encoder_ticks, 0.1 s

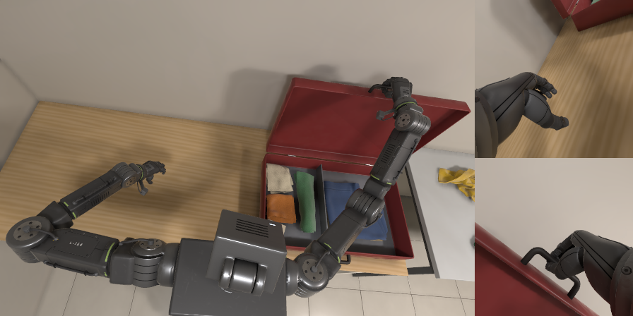R joints 78 46 -17 60 56 -53 -14, 701 -490 1358, 72 -1 -69, 69 1 72, 0, tips 13 32 103, 16 42 104, 4 40 104, -10 45 101, -23 46 92. L joints 36 88 -58 122 76 -35 1, 419 313 957, 0 0 -100, -82 57 0, 50, tips 12 -8 105, 18 -70 105, 3 -70 105, -11 -71 102, -23 -73 92. Torso joints 786. Base. Camera 38 62 1965, 45 -7 -89, 7 -99 12
2930,2574,1858,2731,2684,1450,1886,0,13,32,103,16,42,104,4,40,104,-10,45,101,-23,46,92,2457,3054,1393,3441,2914,1644,2063,50,12,-8,105,18,-70,105,3,-70,105,-11,-71,102,-23,-73,92,786,0,0,2048

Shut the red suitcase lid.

2843,2648,1904,2882,2702,1411,1971,0,16,57,90,16,31,99,4,37,103,-10,42,100,-21,43,90,2457,3055,1393,3442,2913,1645,2063,50,12,-8,105,18,-70,105,3,-70,105,-11,-71,102,-23,-72,92,786,0,0,2048
